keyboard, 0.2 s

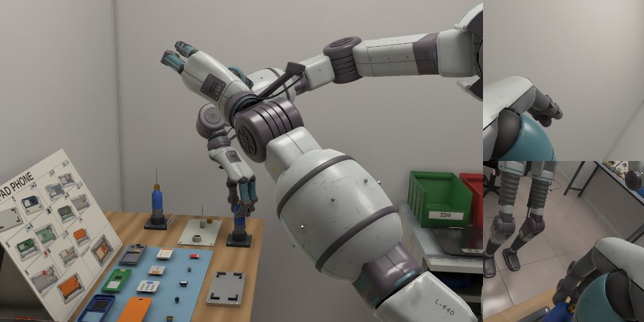R 3 533 1451, 1 100 2, 52 1 -86, 21, tips 21 37 153, 34 79 154, 9 78 154. L -52 114 1068, -1 0 100, 90 43 1, 119, tips 21 14 152, 30 -130 154, 6 -130 154. Base. Camera 630, 0 27 96, 100 -2 0

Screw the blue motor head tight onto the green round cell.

R> d1 e22 x15
